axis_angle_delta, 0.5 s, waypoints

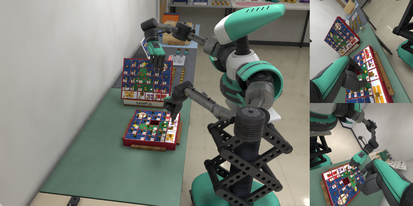R 453 -56 297, 6 3 -100, -32 95 1, 9, tips 15 30 124, 16 64 125, 7 43 74, -10 40 66, -21 39 59. L 400 93 113, 20 0 -98, 1 100 1, 10, tips 15 -29 125, 15 -65 126, 6 -44 74, -10 -40 66, -21 -40 59. Base. Camera 600 1300 826, -8 -88 -46, -100 10 0

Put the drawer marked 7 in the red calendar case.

right position: -0.9 -15.6 1.3; rotation: -0.03 0.12 -0.99 30.0; gripper: 1.0; thumb: 0.0 0.0 0.0; index: 0.0 0.0 0.0; middle: 0.0 0.0 0.0; ring: 0.0 0.0 0.0; little: 0.1 0.0 -0.1
left position: -6.5 -13.6 -0.8; rotation: -0.06 -0.46 -0.88 13.5; gripper: 1.0; thumb: 0.0 0.0 0.0; index: -0.1 0.0 0.0; middle: 0.0 0.0 0.0; ring: 0.0 -0.1 0.0; little: 0.0 0.0 0.0
base: 0.0 0.0 0.0
